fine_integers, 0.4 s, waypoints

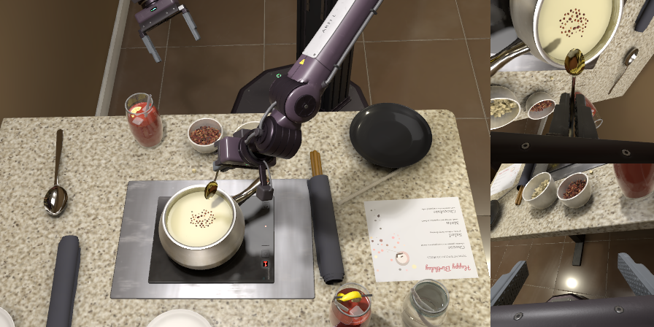R 423 -49 876, 15 78 -61, 79 -46 -40, 110. L 624 358 963, 23 -58 -78, 75 -41 52, 6. Camera 1012 930 1975, -35 -44 -83, -72 69 -6
42287,-4875,87564,-21005,-9575,-6678,11000,62419,35774,96292,21964,11310,-857,595

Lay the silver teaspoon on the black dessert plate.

42308,-4892,87578,-21004,-9575,-6692,11000,55800,35232,96649,24504,14525,1911,0
